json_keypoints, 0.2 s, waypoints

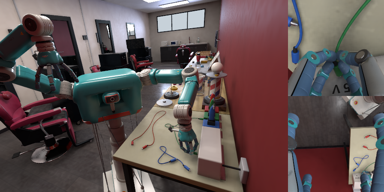R 365 -206 438, 0 0 -100, 0 100 0, 126, tips 0 -73 123, 72 0 123, 0 72 123, -72 0 123. L 534 312 37, 15 10 -98, -97 22 -12, 8, tips 0 9 122, 7 0 121, 0 -13 122, -13 0 122. Base. Camera 1017 -28 574, -90 25 -37, 30 95 -9
{"right": {"points": [365.2, -205.4, 558.5, 364.8, -278.6, 438.6, 364.6, -132.5, 438.4], "thumb": [0.0, -72.5, 123.2], "index": [72.4, 0.0, 123.3], "middle": [0.0, 72.4, 123.3], "ring": [-72.4, 0.0, 123.3]}, "left": {"points": [516.4, 299.6, 154.7, 520.3, 314.8, 34.9, 547.8, 308.4, 38.4], "thumb": [0.0, 9.2, 121.7], "index": [7.2, 0.0, 121.4], "middle": [0.0, -12.6, 121.7], "ring": [-13.4, 0.0, 122.1]}, "base": [0.0, 0.0, 0.000]}

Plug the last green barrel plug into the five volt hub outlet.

{"right": {"points": [365.5, -204.8, 558.5, 365.1, -278.0, 438.6, 364.9, -131.9, 438.4]}, "left": {"points": [515.6, 302.1, 156.0, 529.2, 320.1, 37.7, 548.5, 315.7, 41.0], "thumb": [0.0, 0.5, 116.7], "index": [-5.4, 0.0, 113.6], "middle": [0.0, 1.8, 114.1], "ring": [2.3, 0.0, 113.8]}, "base": [0.2, 0.0, 0.000]}
